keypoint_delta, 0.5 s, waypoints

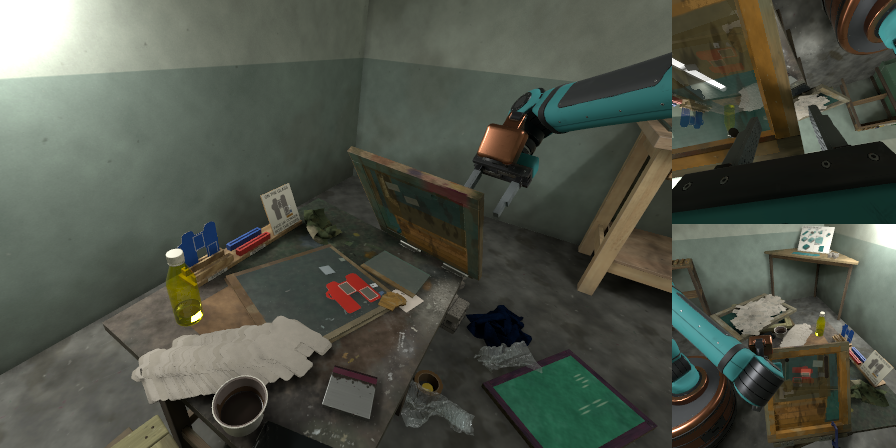R 311 287 586, -51 70 -50, 70 0 -72, 62. Camera 569, 3 52 86, 100 -6 0

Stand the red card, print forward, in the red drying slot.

R426399451554537530458526579
